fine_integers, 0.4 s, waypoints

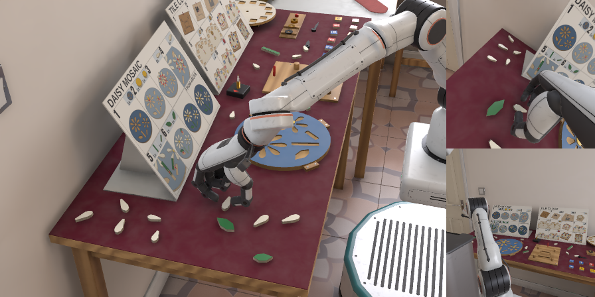R 580 485 12, -12 2 -99, 98 -17 -12, 16, tips 24 40 154, 24 94 157, 9 62 105, -14 57 94, -31 56 85. Base. Camera 241 1462 969, 26 -75 -61, -95 -31 -3
57971,48500,1241,-23277,-19676,1215,1636,2391,3997,15428,2406,9375,15702,874,6152,10537,-1386,5671,9393,-3059,5575,8451,0,0,0

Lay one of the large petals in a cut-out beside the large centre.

57977,48476,312,-23270,-19684,1211,861,2491,4497,15428,2506,8775,15602,858,6226,10571,-1391,5667,9383,-3049,5529,8412,2,1,-1
